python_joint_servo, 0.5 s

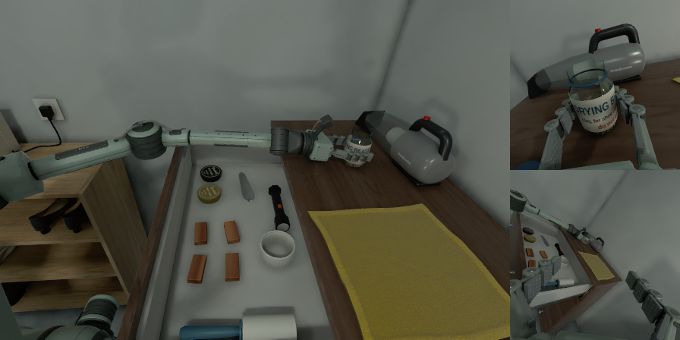R joints 45 48 21 131 -86 80 -15, 451 -216 375, 70 71 -7, 66 -61 44, 116. L joints 95 29 -96 38 -135 19 52, 970 362 206, 98 10 -18, 10 -99 0, 64. Torso joints 152. Camera 605 -241 582, 9 80 -59, 100 -9 4
right.servo_j([0.793, 0.842, 0.368, 2.289, -1.509, 1.390, -0.257])
right.gripper.move(0.116)
left.servo_j([1.666, 0.513, -1.682, 0.668, -2.361, 0.326, 0.908])
left.gripper.move(0.064)
torso.move(0.152)

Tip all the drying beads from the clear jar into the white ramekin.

left.servo_j([1.716, 0.500, -1.741, 0.648, -2.247, 0.326, 0.846])
left.gripper.move(0.059)
